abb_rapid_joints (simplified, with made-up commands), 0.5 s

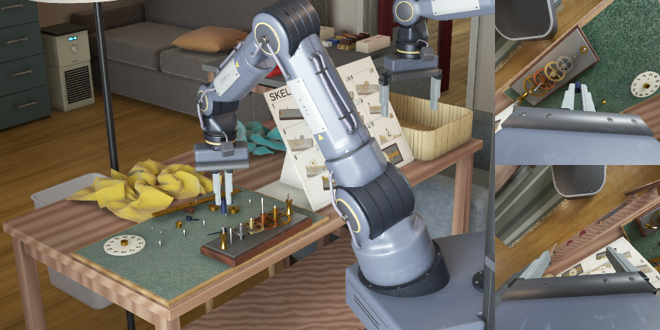R joints -34 26 -5 87 -16 77 35, 443 -42 1048, 0 0 -100, 0 100 0, 110. L joints 8 16 -17 103 -18 53 -25, 407 405 913, 0 1 -100, 18 98 1, 11. Torso joints 472. Base. Camera -1151 777 1632, 89 -25 -37, -28 -96 -4
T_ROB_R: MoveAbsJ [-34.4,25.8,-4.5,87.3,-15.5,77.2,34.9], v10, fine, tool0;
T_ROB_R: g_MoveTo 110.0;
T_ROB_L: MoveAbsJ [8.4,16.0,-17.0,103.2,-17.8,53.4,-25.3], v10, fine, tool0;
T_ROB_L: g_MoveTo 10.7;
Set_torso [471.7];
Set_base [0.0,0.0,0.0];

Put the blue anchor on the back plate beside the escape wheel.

T_ROB_L: MoveAbsJ [14.7,8.1,-11.6,110.8,-21.1,53.2,-66.2], v100, fine, tool0;
T_ROB_L: g_MoveTo 0.1;
Set_base [-0.2,-0.1,0.0];
